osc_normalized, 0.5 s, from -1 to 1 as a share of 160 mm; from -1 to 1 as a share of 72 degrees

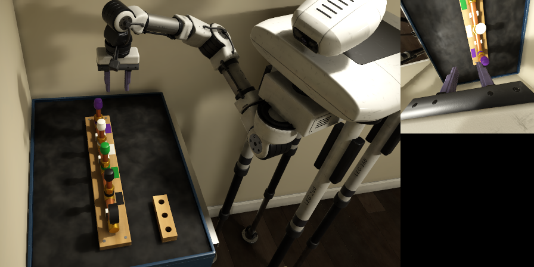R 584 -328 210, 1 0 -100, 95 -31 1, 43. Base. Camera 975 502 923, -49 -54 -69, -82 55 15

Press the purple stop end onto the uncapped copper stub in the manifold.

[-0.073, 0.069, 0.038, 0.000, 0.000, 0.000, 0.22, 0.000, 0.000, 0.000]
